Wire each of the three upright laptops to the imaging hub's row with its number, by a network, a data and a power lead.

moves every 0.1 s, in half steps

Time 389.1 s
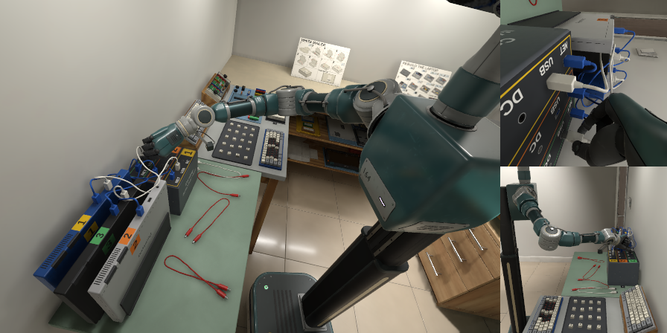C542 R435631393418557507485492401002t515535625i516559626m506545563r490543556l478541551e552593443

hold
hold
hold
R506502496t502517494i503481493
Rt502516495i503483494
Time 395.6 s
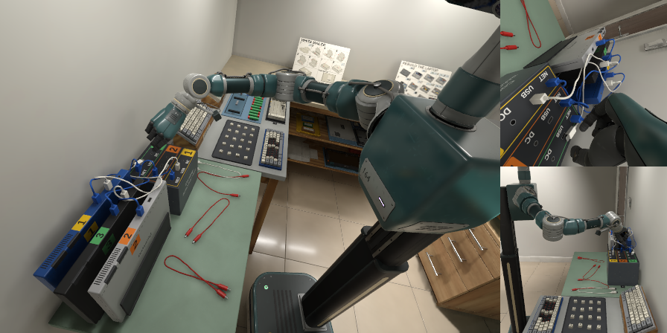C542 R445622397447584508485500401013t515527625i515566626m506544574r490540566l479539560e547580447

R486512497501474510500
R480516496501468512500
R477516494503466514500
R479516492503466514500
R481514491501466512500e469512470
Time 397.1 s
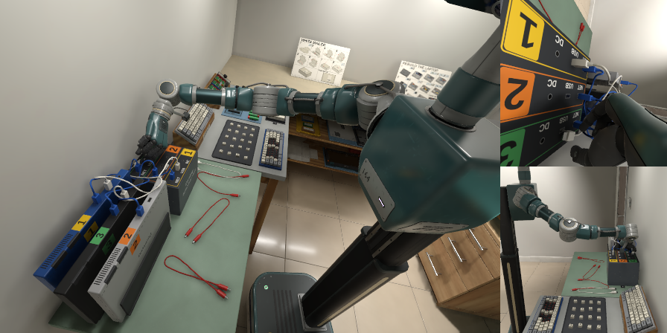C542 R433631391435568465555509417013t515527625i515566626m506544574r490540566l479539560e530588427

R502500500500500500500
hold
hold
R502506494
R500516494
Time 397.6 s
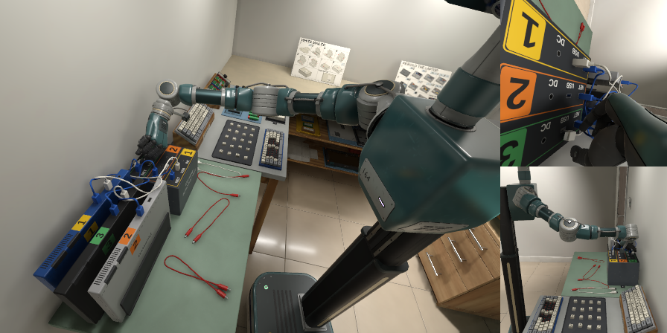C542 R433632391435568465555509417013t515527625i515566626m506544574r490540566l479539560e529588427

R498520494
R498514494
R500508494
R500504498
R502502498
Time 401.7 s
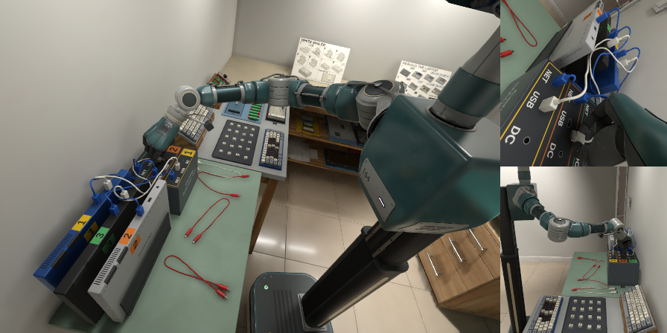C542 R444635396470595511463500407004t515533624i515561625m507544568r490542560l478541555e542583441

R512496501490526477500
R510498501488526477500e490490497
R508500503488526477500
R508498503486524477500
R508498503484522477500
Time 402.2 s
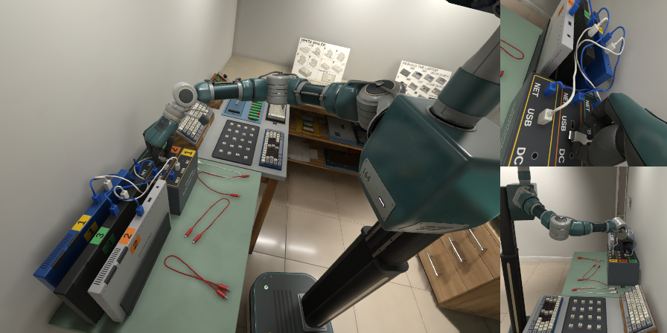C542 R447635397493600504443499418004t514533624i515561625m507544568r490542560l478541555e540581441

R508498503482520477500
R508500503482518477500
R506500504482518477500
R504500504482516477500
R504500502482514479500
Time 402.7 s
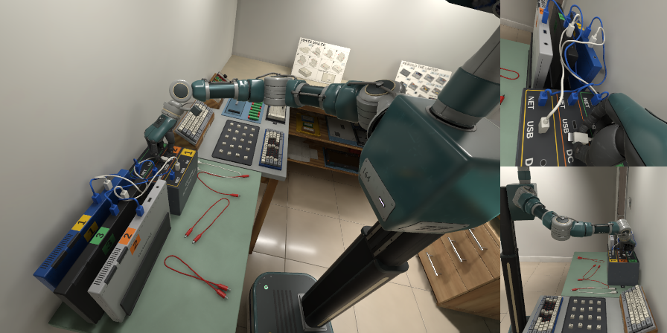C542 R449635397513598486431499428005t514533624i515561625m507544568r490542560l478541555e538582439

R504500502484514479500
R504500504482512479500t503503500
R502500504480510480500t503504500i501495499
R502502504480510482500t503505499i501494498m500500499l501500499
R502502502480508482500t503506499i501493498r500500499
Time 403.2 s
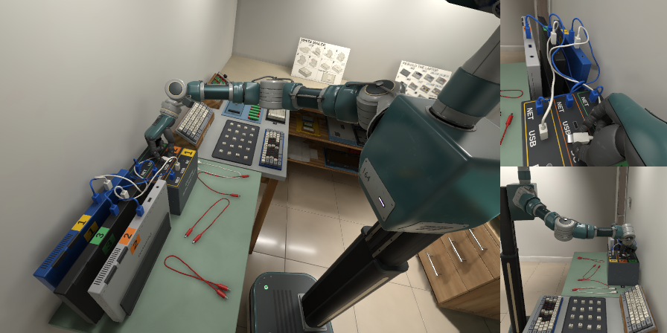C542 R449635398528590468424500435004t514533624i516561625m507544567r490542560l479541554e535584435

R502502502478508482500m500500498r500500498l500500498
R502502502476506482500m500500498
R502502502481504488500
Rr499501499
hold
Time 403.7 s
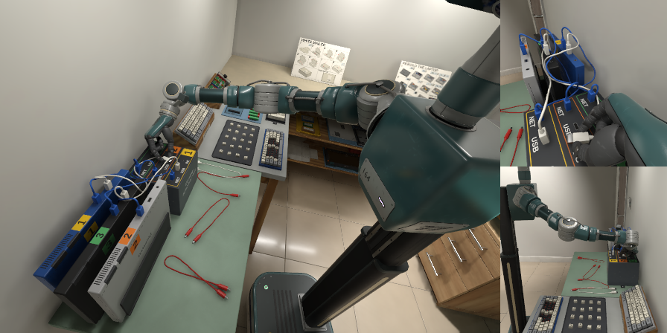C542 R449636398536581454422499438004t515534624i516562625m507544565r490542558l478541552e531586430

hold
Rt501503499i500496499
Rt500499500i500499500r501499500
R504500498i500501500
Rt500498500i500501500
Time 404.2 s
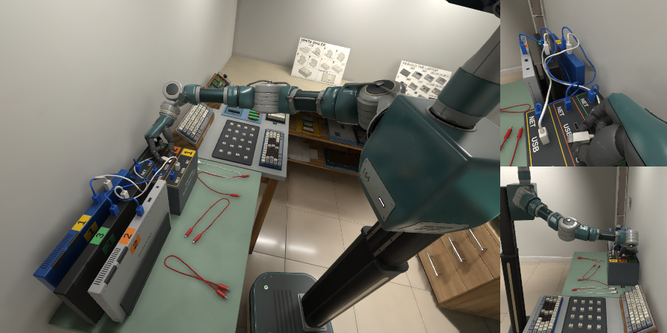C542 R450636398536581454422499438006t515533624i516564626m507544565r490542558l478541552e531586430

Rt500497500i500502499
Rt500496500
R504500498t500496501i500501500
Rt500496501i500501500
R504498498504494504500t499496501
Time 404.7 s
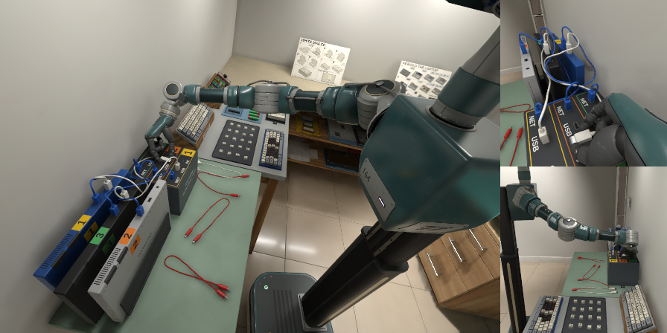C542 R450636398536581454422499438010t516531624i516566625m507544565r491542558l478541552e531586430

R504496496509484511500t499496500
R502496494513480515500t498496500
R502496496513482515500i500499500
R502498496511484513500i499499500m499499509r499499508l501498507
R502498498509484513500t499504499i500497499
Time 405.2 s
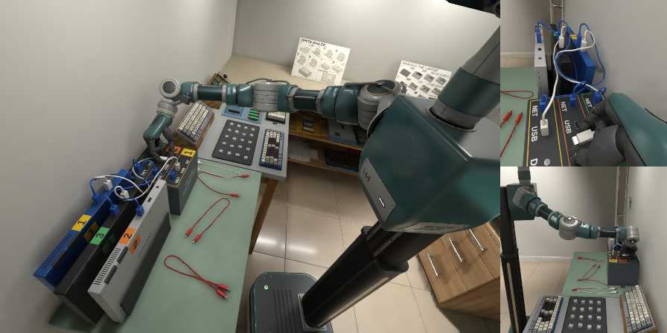C542 R449636398532589469433498426012t516527624i515566625m506543570r490540562l479539556e529585429

R502498496509484513500t500508498i501494498m500500504r500500503l501500503
R502498496509484511500m500500497r500500497l500501498
R504496496509484511500t499504500i500497500r500500497
R504496496509486511500t499499501i499500501m500500497r500500497l500500498
R504496496509486513500m500501498r500501498l500501498
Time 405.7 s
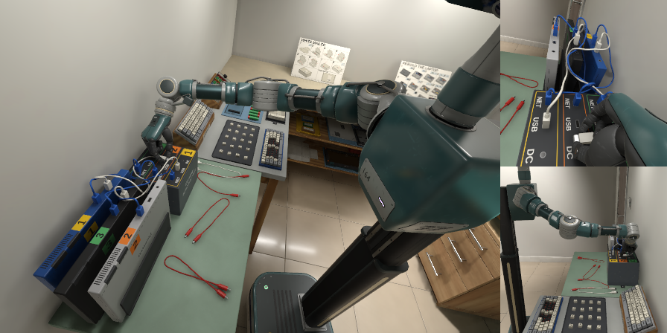C542 R449635398525595480444498417006t515533624i516563625m506543569r490541561l479540555e529584429

R504498496509484513500t500501500i500498500r500501499e496490502
R504498496509484511500t500501499
R504498496511486511500l501500500
R504498496509488509500t500502500m500500501r500500501l501499501
Rt500501501i500499500
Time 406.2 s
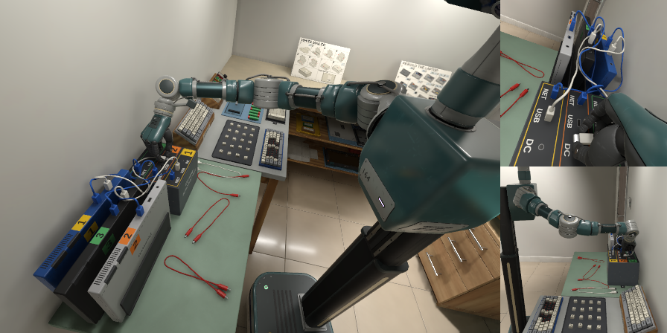C542 R449635398518598491455500411005t515533624i516562625m506544568r490541561l479540555e529582431

Ri499500500m500500502r500499502l500499502
R502498498m500500502
Rt500501500i500499500m500500502r500500502
Ri500499500m500500501r500501500
Rt500499500i500499500m500500499r500500499l500500499
Ri500501500
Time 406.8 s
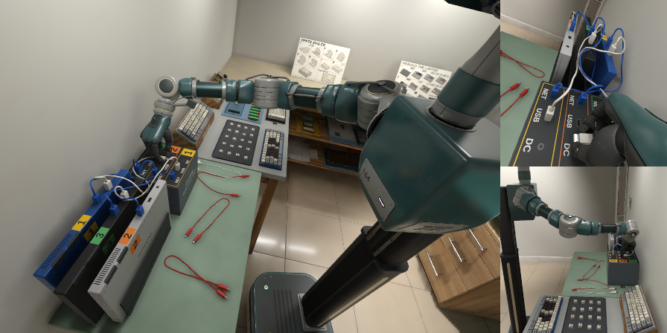C542 R449635398518598491455500411006t515533624i515562625m506544570r490541562l478539556e529582431

Rt500498500i500502500
Rt500497500i500503500
Rt500496500m500500501r500500501l501500501
Rm500500502r500500502l500500502
Rm500500502l500500502
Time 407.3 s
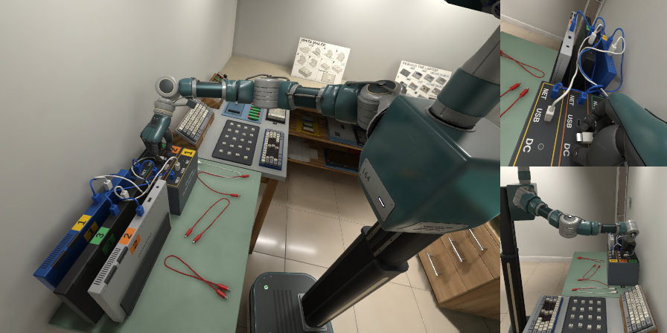C542 R449635398518598491455500411011t515528624i515565625m506544571r490541563l478539557e529582431

R504498498500494506500m500500502r500500502l500500502
R504498496503480514500m500500502r500500502
R502498496506470520500m500500502r500500502l500500501
R496496496506468524500m500500502
R494496496506468524500
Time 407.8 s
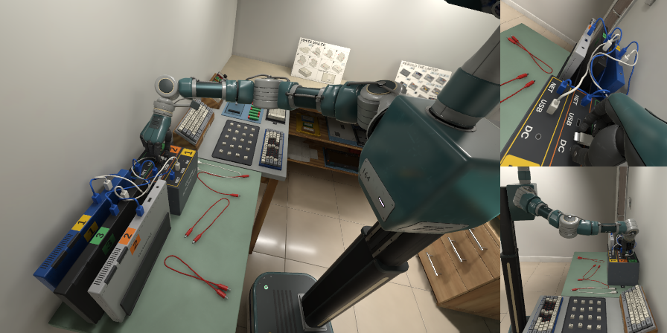C542 R448635398506600496472498404012t515528624i515566625m507543573r490541565l478539559e529582430

R494498496506470522500l501500501
R496498496506472520500
R496498496506474520500
R498498498503480514500
hold
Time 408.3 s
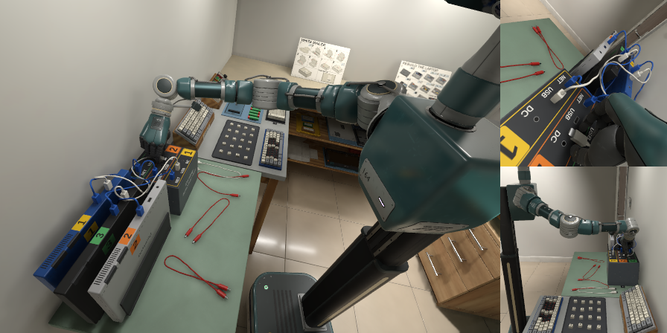C542 R445635398489599500497500400012t515528624i515566625m507543574r490541566l479539560e528582429

R502498498500498502500
hold
hold
R502498498500498500500
R498500498500496500500
hold
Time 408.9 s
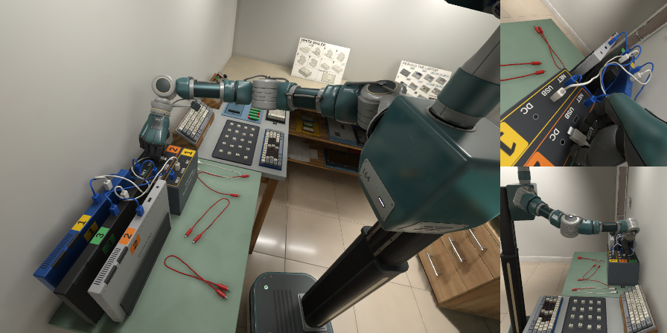C542 R444635398489599500499500400012t515528624i515566625m507543574r490541566l479539560e528582429

R498500496
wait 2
Ri499500500
hold
Rt500503500i500498500
Rt500505500i501495500
hold
